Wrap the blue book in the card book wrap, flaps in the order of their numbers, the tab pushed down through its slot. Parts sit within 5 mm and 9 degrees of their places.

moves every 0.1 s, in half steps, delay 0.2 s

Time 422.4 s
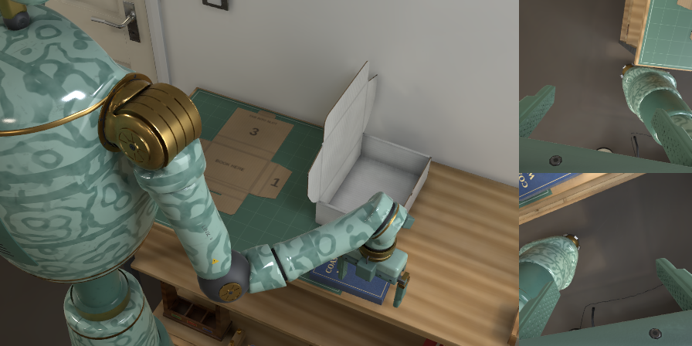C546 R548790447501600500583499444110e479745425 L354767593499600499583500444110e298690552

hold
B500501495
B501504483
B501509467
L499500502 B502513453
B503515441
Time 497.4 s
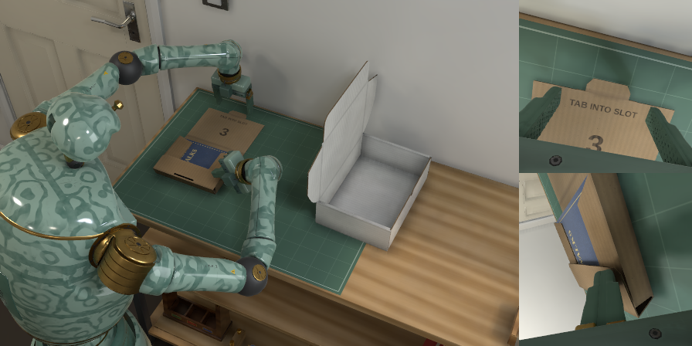C546 R461853589435556552544583465000e485840491 L472857659504599511590501455097e401791629

L502510501501500498500
hold
hold
hold
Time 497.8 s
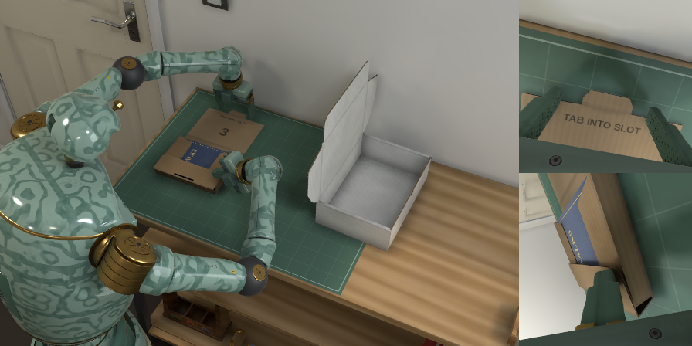C546 R461853589435556552544583465000e485840491 L472861660506599512590500455097e403795628

hold
L505510504500500500475
L508516508
L506520507
L503518503
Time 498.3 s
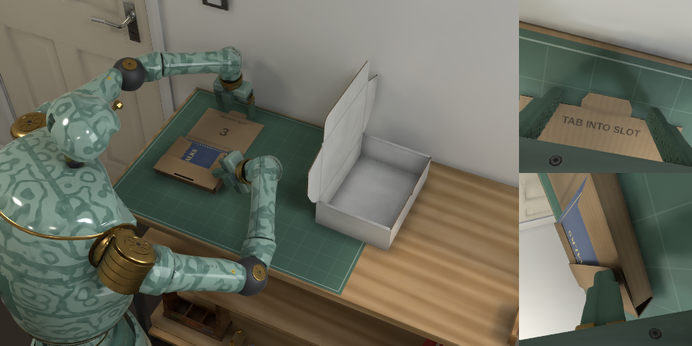C546 R461853589435556552544583465000e485840491 L473863661506599512590500455097e403796628

hold
hold
hold
L503510499501502498500
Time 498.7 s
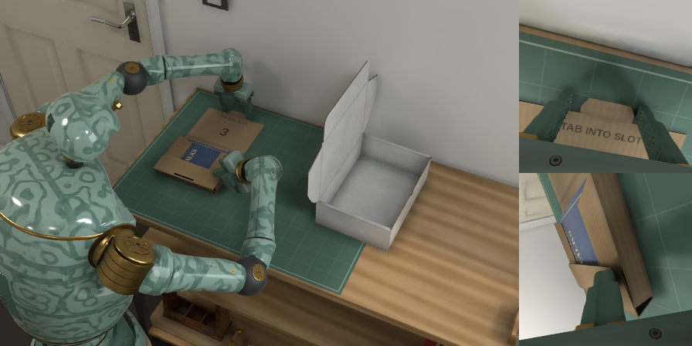C546 R461853589436556552544583466000e485840491 L473864662505599512590501456073e405798626

hold
hold
L504508500498500499497
L504506500
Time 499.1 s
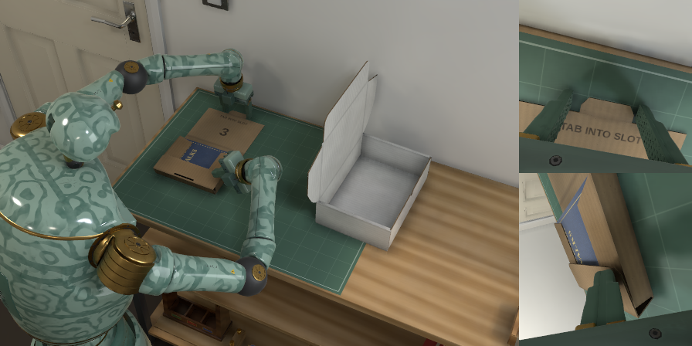C546 R461853589436556552544583466000e485840491 L473864661506599513589501455072e404797627

L504506500501500498497
hold
L503506499498500499497
hold
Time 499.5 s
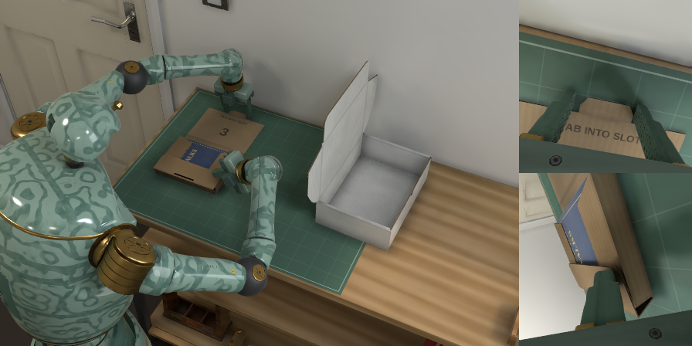C546 R461853589436556552544583466000e485840491 L473864661506599513590501456068e404798627

L503506499501500498497
L503506499501500498500
L502506501498500499497
hold
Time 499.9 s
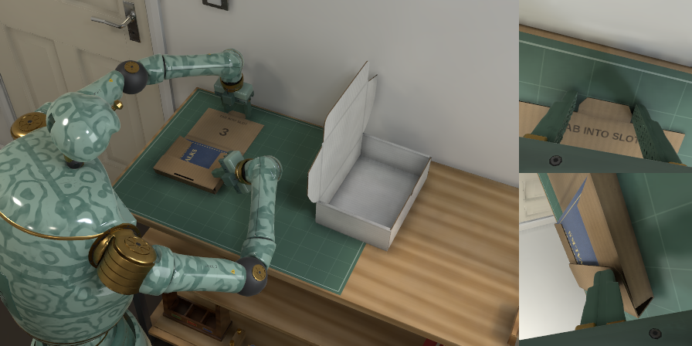C546 R461853589436556552544583466000e485840491 L473864661506599513590501456064e404797627

L503506499500500500497
hold
L503506499499500497497
hold
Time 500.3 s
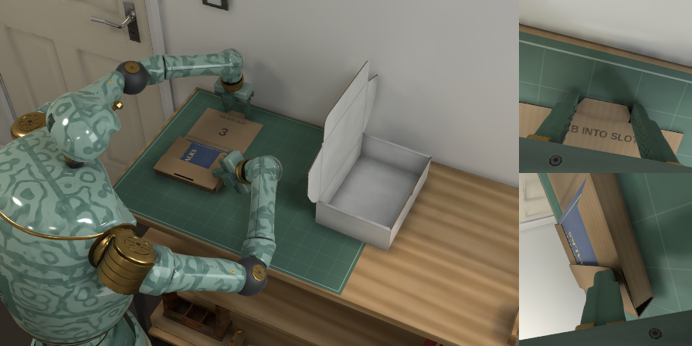C546 R461853589436556552544583466000e485840491 L473864661505599513590501456060e405798626

L502506501500500500497
L502506501500500500497
hold
L503500499498502499540
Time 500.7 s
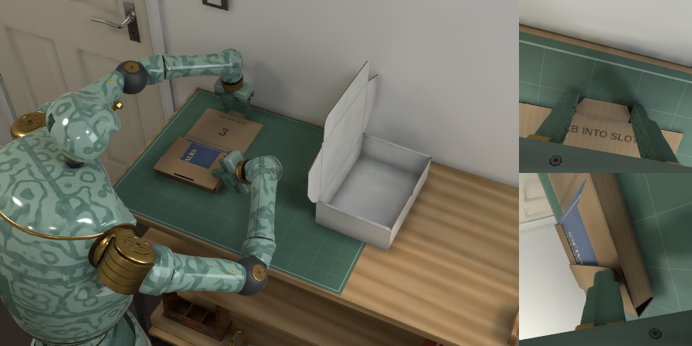C546 R461853589436556552544583466000e485840491 L473864661505599513590501456059e404798627

L497472492498502499540e486470511
L490442483500506500532
L477442468502518501500
L467464455499530502500
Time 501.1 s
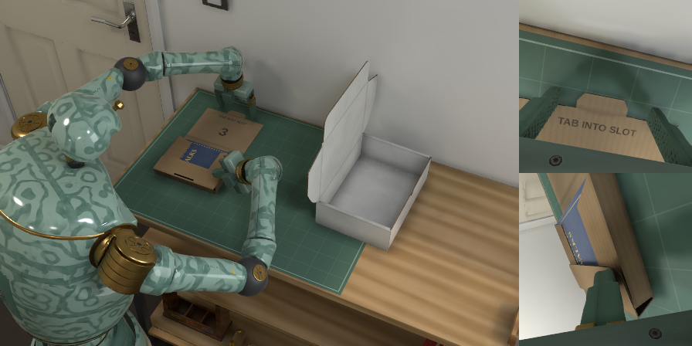C546 R461853589435556552544583465000e485840491 L473860660506599512589500454102e403795627

L462484453498536504500
L462494453498536505500
L465496452498536505500
L465498452498538504500
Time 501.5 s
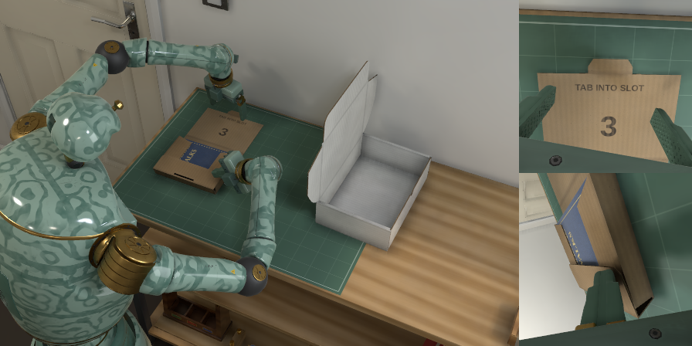C546 R461853589435556552544583465000e485840491 L466853651507599511577502436109e392786634

L464498453500538504500
L462498453499536506500
L462498453498536505500
L464498453498538505500
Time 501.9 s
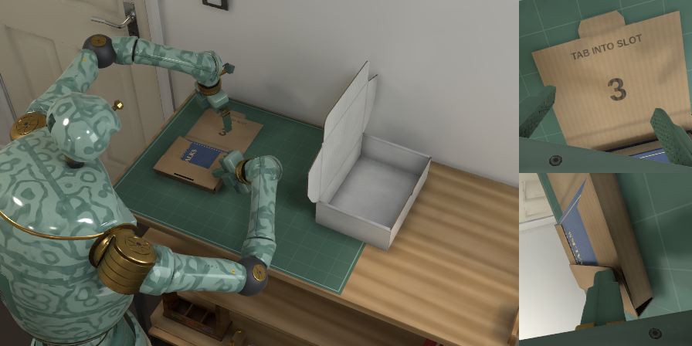C546 R461853589435556552544583465000e485840491 L458852641507599509556504417109e384784639

L464498453498538504500
L464498453500536504500
L462498453499536506500e481492504
L462498453498536505500e483494503
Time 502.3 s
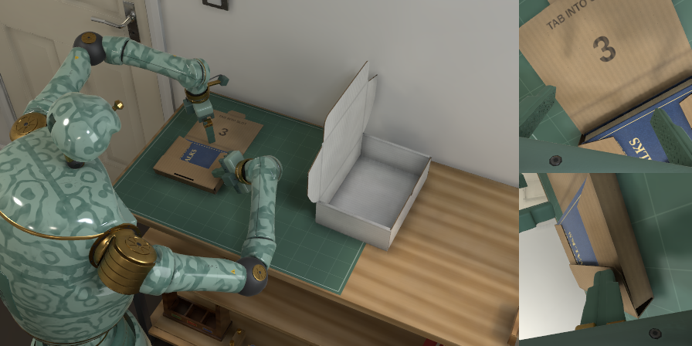C546 R461853589435556552544583466000e485840491 L449852630506600507531504405109e377784641

L462498453498536504500e481498504
L464498453500536504500e483496503
L464498453500536504500
L464498453498536505500
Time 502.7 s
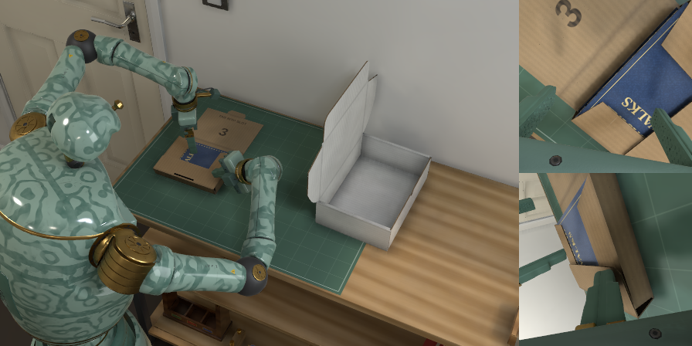C546 R461853589436556552544583465000e485840491 L441851620505600505504505400109e372783642

L464498453498536505500
L464498453500536504500
L464504453500536504500
L467514457498534504500
